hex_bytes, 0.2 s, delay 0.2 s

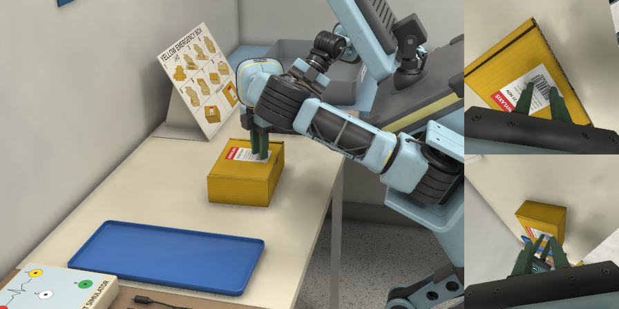R 133 677 1754, -59 67 -45, 80 57 -20, 30. L 43 753 1616, 1 100 1, 52 0 -86, 29. Base. Camera 1690, -2 42 91, 100 4 0

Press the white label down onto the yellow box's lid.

800800800800800800B9A7DC8315E4800800800BB1800800800
